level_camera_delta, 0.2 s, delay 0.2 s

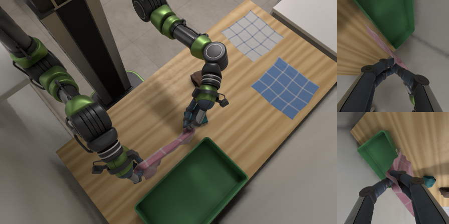R -83 657 38, 34 93 -17, -31 28 91, 0, tips 0 -3 146, 12 2 147, -12 5 147. L 74 659 183, -39 67 -63, 11 -64 -76, 0, tips 0 4 143, 12 -1 146, -12 -3 146. Base. Camera 1750, 1 94 33, 100 -1 0

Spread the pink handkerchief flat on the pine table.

R509535489498500499500t500526483i500479489m500480490 L510535490500500496500t500479488i500519489m500519489 B500500500
